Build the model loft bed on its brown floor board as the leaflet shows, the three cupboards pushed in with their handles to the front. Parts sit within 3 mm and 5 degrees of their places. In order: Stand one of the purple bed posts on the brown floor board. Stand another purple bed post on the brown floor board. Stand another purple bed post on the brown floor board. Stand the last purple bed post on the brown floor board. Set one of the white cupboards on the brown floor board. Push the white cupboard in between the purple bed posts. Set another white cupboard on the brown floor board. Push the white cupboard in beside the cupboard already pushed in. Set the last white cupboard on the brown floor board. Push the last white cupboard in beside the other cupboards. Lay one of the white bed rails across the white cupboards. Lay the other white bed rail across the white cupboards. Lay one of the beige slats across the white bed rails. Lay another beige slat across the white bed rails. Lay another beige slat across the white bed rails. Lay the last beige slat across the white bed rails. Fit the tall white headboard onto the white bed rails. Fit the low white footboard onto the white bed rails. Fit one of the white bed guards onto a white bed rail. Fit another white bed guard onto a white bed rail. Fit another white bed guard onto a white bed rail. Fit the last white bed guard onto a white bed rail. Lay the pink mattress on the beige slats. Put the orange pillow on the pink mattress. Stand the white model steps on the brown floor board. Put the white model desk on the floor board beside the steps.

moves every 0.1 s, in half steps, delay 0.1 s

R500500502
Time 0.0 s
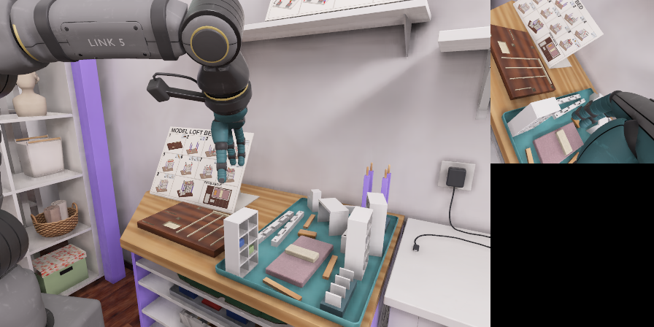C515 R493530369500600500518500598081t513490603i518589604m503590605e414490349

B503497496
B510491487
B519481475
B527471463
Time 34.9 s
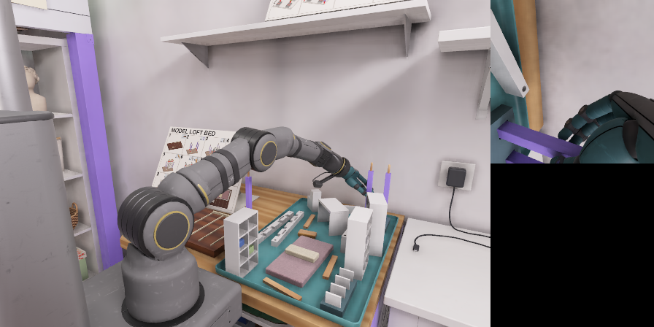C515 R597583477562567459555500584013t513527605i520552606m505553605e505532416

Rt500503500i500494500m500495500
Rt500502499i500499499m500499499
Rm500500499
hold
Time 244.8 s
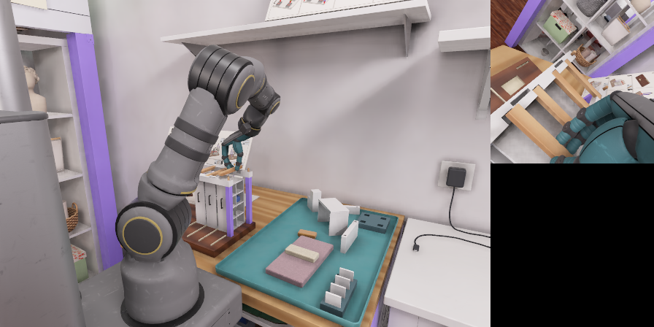C515 R491555463501600499420502560011t513525605i520548605m505549605e491496376

R502500500
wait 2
R500504500
R500508500
R500508500
R500508500
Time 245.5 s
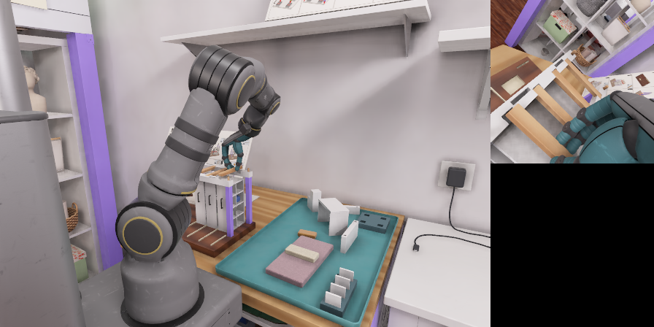C515 R491556463501600499420502560011t513525605i520548605m505549605e492496376

R500508500
R500510500
R502512500
R502510500
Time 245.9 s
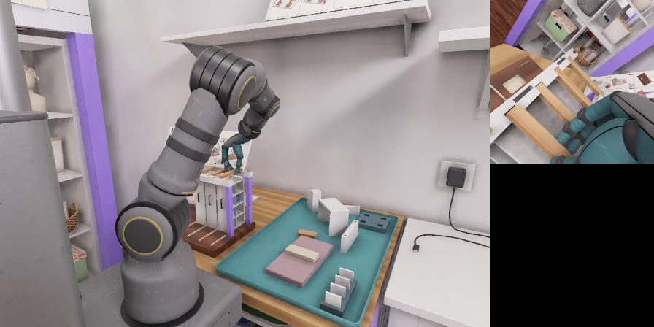C515 R491557463501600499420502560011t513525605i520548605m505549605e492496376

R500508500
R500504500502500498500
hold
hold
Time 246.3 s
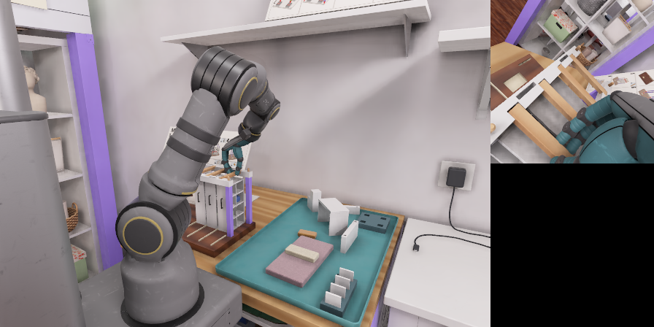C515 R491559463501600499420502560011t513525605i520548605m505549605e492496376

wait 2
Rt501504499i500498500
R502502500t500501500i500499500m500499500
Rt500499500i500501500m500501500
Rt500499500m500502500
Rt500498500i500502500m500502500
